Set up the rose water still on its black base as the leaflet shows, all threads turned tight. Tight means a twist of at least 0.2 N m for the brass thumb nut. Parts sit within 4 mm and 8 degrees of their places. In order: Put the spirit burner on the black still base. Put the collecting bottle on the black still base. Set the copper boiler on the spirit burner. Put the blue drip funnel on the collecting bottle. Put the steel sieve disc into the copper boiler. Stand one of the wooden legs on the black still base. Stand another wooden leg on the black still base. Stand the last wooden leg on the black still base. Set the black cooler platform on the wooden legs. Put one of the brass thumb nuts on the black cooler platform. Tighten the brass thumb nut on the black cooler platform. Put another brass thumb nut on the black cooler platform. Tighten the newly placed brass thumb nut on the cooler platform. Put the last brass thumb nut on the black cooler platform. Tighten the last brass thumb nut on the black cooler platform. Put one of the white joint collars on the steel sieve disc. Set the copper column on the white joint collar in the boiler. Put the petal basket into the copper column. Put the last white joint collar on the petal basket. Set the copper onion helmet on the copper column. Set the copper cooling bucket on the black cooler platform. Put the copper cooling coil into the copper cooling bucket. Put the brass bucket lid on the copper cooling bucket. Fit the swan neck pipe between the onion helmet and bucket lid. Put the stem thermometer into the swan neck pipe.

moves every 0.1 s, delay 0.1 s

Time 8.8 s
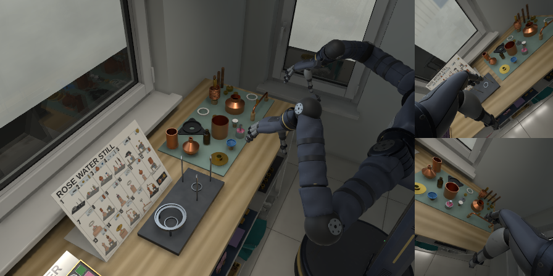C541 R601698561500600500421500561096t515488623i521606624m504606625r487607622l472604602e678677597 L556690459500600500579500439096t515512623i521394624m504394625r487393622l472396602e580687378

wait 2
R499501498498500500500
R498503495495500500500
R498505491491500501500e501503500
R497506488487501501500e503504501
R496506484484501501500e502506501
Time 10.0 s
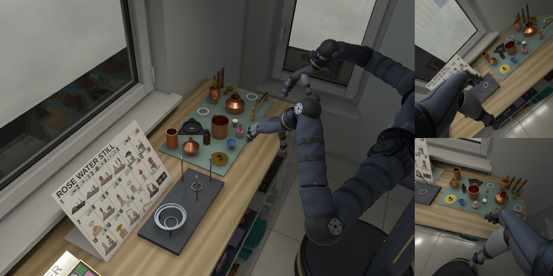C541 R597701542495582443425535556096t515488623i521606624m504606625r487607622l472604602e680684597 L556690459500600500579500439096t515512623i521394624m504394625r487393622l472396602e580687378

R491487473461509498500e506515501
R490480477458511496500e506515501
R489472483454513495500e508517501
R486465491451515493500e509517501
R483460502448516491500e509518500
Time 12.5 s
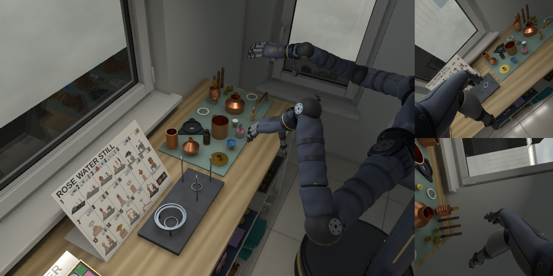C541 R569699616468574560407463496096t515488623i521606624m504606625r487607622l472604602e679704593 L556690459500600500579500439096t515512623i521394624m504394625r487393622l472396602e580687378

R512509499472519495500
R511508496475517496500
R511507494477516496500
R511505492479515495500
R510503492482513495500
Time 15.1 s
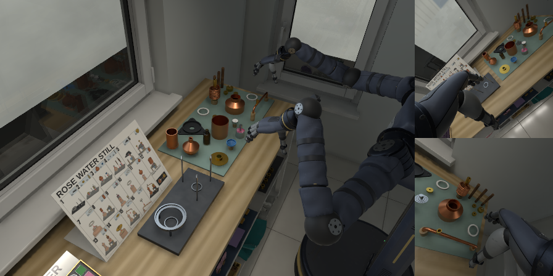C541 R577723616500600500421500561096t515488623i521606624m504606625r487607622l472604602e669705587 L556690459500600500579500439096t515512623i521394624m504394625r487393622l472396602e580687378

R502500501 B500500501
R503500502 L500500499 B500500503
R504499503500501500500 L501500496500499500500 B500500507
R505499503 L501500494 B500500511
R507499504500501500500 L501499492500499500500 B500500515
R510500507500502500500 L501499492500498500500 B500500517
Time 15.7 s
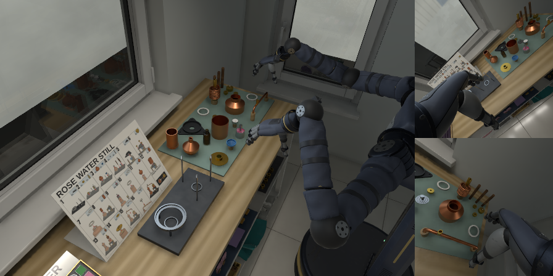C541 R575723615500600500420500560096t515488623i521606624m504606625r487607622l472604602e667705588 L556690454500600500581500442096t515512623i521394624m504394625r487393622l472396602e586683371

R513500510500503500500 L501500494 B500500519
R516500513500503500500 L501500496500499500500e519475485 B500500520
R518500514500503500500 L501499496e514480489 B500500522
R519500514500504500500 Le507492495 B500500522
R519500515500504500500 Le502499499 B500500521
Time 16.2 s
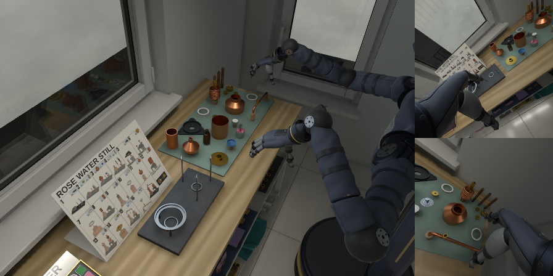C541 R572723612500600500419500558096t515488623i521606624m504606625r487607622l472604602e664707589 L558689441500600500587500450096t515512623i521394624m504394625r487393622l472396602e602674358

R520500516500504500500 Le498502500 B500500519
R520500516500504500500 L500500502 B500500517
R519500516500503500500 L500500503 B500500515
R517501513500503500500 L499500504 B500500513
R514500511500503500500 L498500505500501500500e488514506 B500500509
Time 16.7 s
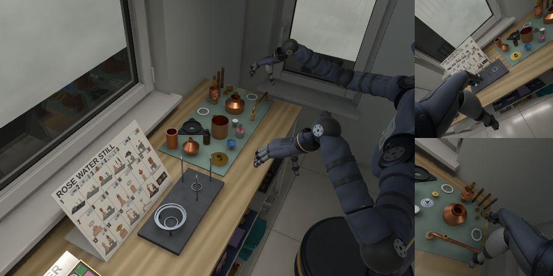C541 R572723613500600500419500559096t515488623i521606624m504606625r487607622l472604602e665709592 L560690433500600500590500456096t515512623i521394624m504394625r487393622l472396602e604679354

R511500510 L498500506500502500500e487511507 B500500505
R511500509500502500500 L499500507e485515510
R512500508500502500500 L499500506500501500500e486514511 B501500502
R512500506500502500500 Le493507506 B502500505
R511500504 L500500498 B504500509
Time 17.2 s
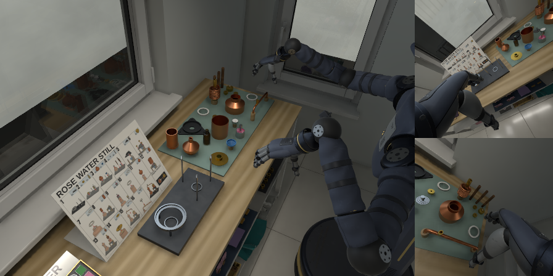C541 R576723616499600500421499561096t515488623i521606624m504606625r487607622l472604602e668710594 L559689434500600500589500455096t515512623i521394624m504394625r487393622l472396602e600685357

R511499502500501499500 L502500495500499500500 B505500512
R514499503500502499500 L502500494 B507500515
R518500505500502500500 L502500494500499500500 B508500517
R522501508499503500500 L501500495 B508500519
R525500510499503500500e524499509 L501500496500499500500 B509500520
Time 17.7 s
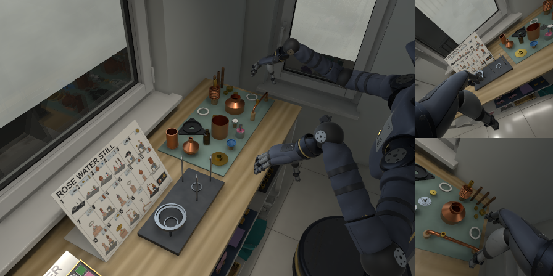C541 R573723614500600501419499559096t515488623i521606624m504606625r487607622l472604602e665710597 L559690427500600500592500461096t515512623i521394624m504394625r487393622l472396602e607680351

R527499510500503500500 L502499497e512487495 B510500521
R528500511500504500500 L501499498500499500500e507493497 B510500522
R528501511500504499500 L500500498e504497497 B509500522
R528500512500504499500 Le502499499 B509500522
R529499513500504500500 B509500521
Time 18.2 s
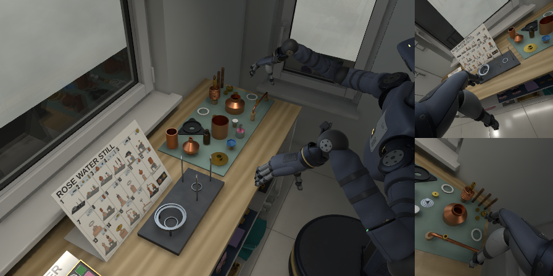C541 R571723613500600500419500558096t515488623i521606624m504606625r487607622l472604602e664710603 L558690416501600500596499471096t515512623i521394624m504394625r487393622l472396602e619674344

R528500513500504500500 L500500501 B508500519
R526500513500504500500 L499500503 B507500516
R524500511499504500500 L498500504500501500500 B506500514
R521500510500503500500 L498500504e490511504 B505500511
R517500509500502499500 L498500504500501500500e489510503 B504500508
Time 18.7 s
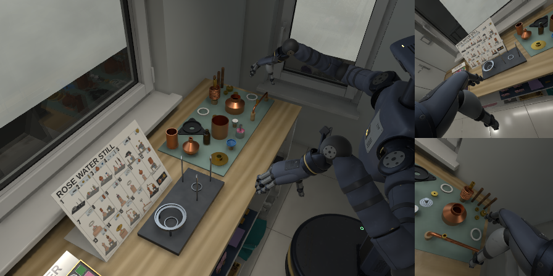C541 R573723614499600500419499559096t515488623i521606624m504606625r487607622l472604602e667707607 L558689410501600500597500476096t515512623i521394624m504394625r487393622l472396602e618679343

R513499508500502499500 L498500505500502500500 B503500505
R509500506500502500500 L497500506
R507500505 L497500505499501500500
R506500503500501500500 L499500504e486510507
R504500502 L499500503500501500500e490511505
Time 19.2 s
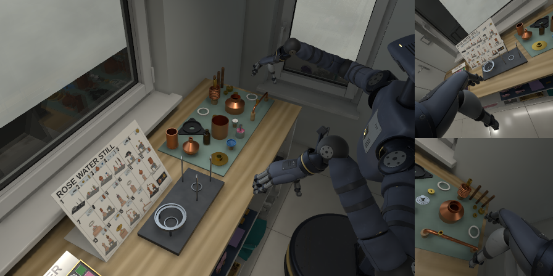C541 R576723616500600500420500561096t515488623i521606624m504606625r487607622l472604602e671705608 L556690412501600500597499475096t515512623i521394624m504394625r487393622l472396602e611685346

hold
L500500500500500500500
hold
hold
hold
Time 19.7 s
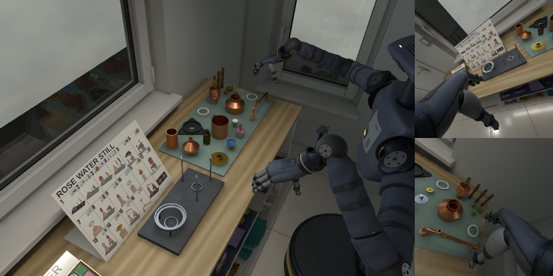C541 R577723616500600500421500561096t515488623i521606624m504606625r487607622l472604602e671705608 L556689412500600500597500475096t515512623i521394624m504394625r487393622l472396602e610687347

hold
hold
Re494513495
Re490523491
Re487527488
Re484527486
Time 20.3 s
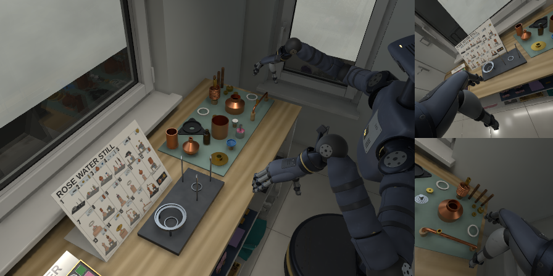C541 R576723616499600500421499561096t515488623i521606624m504606625r487607622l472604602e667713605 L556689412500600500597500475096t515512623i521394624m504394625r487393622l472396602e610687347

Re483526485
Re485520487
hold
hold
hold
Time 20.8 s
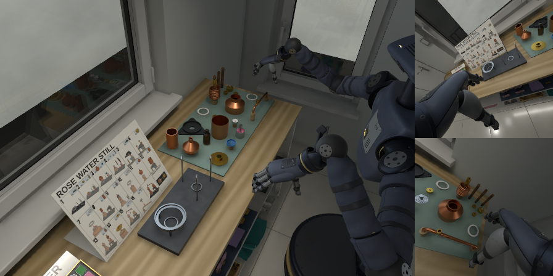C541 R577723616500600500421500561096t515488623i521606624m504606625r487607622l472604602e662721600 L556689412500600500597500475096t515512623i521394624m504394625r487393622l472396602e609687347

R503500501 B500500501
R506500502500501500500 L501500498 B502500505
R510500502 L502500495500499500500 B505500510
R511500502500501500500 L503500493500498500500 B506500515
R513500503 L503500493500498500500 B507500517
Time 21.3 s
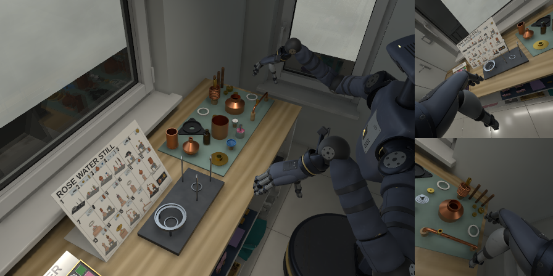C541 R575723615500600500420499560096t515488623i521606624m504606625r487607622l472604602e660721601 L557689408500600500598500479096t515512623i521394624m504394625r487393622l472396602e615684344

R516499505500502500500 L504500494 B507500517
R516500506500503500500 Le513487496 B506500514
R514500507 L499499502e495502500 B504500509
R512500508500502499500 L497500506500501500500e482515506 B502500504
R512500507500502499500 L496500507
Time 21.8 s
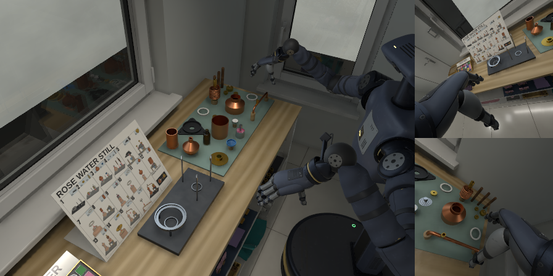C541 R574723615500600501420500560096t515488623i521606624m504606625r487607622l472604602e659721601 L557689403500600500599500483096t515512623i521394624m504394625r487393622l472396602e620683341

R511500506500502500500 L497500505500501500500 B501500502
R509500505 L499500502 B502500504
R508500503500501500500 L500500499 B503500506
R508500502500501500500 L501500498 B503500507
R509500502500501500500 L501500498 B504500509
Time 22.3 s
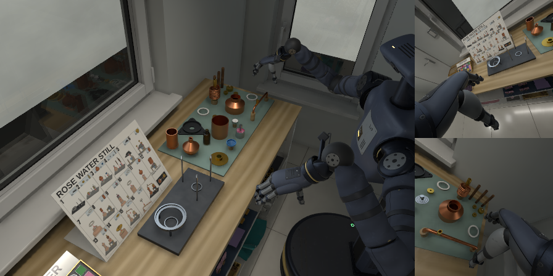C541 R576723616499600501420499560096t515488623i521606624m504606625r487607622l472604602e660722601 L557689402500600500599500484096t515512623i521394624m504394625r487393622l472396602e618685342

R511500503500502500500 L502500498500499500500 B504500510
R513500505 L502500497 B505500511
R515500506500502499500 L502500497 B506500513
R517500506500502499500 L502500498 B506500514
R518500507500502500500 L501500497500499500500 B506500515
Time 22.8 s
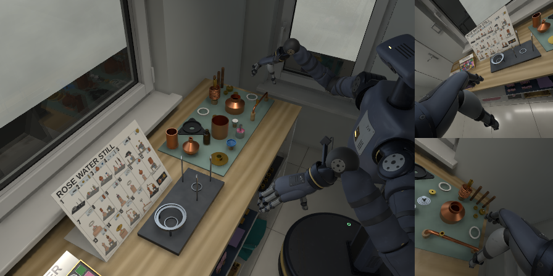C541 R574723614500600500420500560096t515488623i521606624m504606625r487607622l472604602e657724600 L558690396500600500599500489096t515512623i521394624m504394625r487393622l472396602e625682339

R520500508500503500500 B507500516
R521499509500503500500 L501500499 B507500516
R521500509500503500500 L501500499 B507500517
R523500510500503499500 L501500499 B508500517
R524500510500503499500 L501499499 B508500517
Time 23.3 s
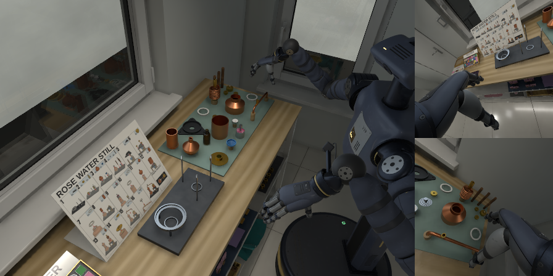C541 R573723614500600500419499559096t515488623i521606624m504606625r487607622l472604602e652728597 L560689389500600500600500496096t515512623i521394624m504394625r487393622l472396602e633678336

R524500510500503500500 L500500499 B508500517
R524500510500504500500 B508500518
R524500510500504499500 B507500517
R523500510500503499500 B507500516
R523500510500503500500 L500500501e497503500 B507500515
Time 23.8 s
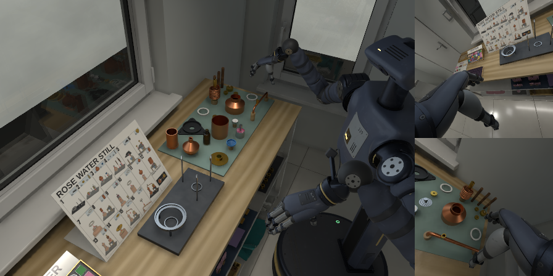C541 R573723614500600500419500559096t515488623i521606624m504606625r487607622l472604602e647732593 L561689382500600500600500503096t515512623i521394624m504394625r487393622l472396602e639677334

R522500510500503500500 Le495504500 B507500515
R521500510500503499500 L499500501 B506500514
R520500509501503499500 L499500501e496506500 B505500513
R519500508501503500500 L499500501e494506499 B505500512
R517500507500502500500 L499499502e491506499 B505500511
